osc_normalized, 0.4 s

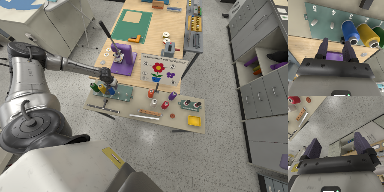R 384 -347 603, 0 0 -100, 0 -100 0, 94. L 323 463 179, 0 0 -100, -46 89 0, 43. Base. Head 39 69. Camera 203 35 893, 28 23 -93, 63 -77 0

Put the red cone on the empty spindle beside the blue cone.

[0.000, 0.000, 0.000, 0.000, 0.000, 0.000, -1.00, 0.250, -0.558, -0.002, 0.000, 0.000, 0.000, 0.08, 0.000, 0.000, 0.000, 0.000, 0.000]
